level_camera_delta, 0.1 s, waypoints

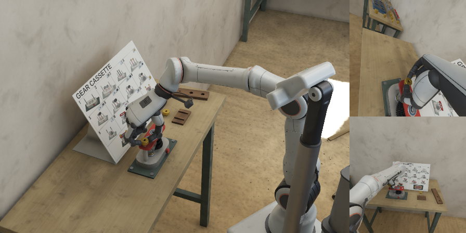R -115 1135 1295, -4 100 2, -90 -2 -43, 10, tips 24 44 154, 25 87 156, 9 64 89, -14 60 80, -31 60 72. Base. Camera 1246, 0 62 79, 100 1 0

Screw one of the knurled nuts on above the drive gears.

R502501500500546500490t501510497i502490495m500500500r500500500l501500500 B500500500
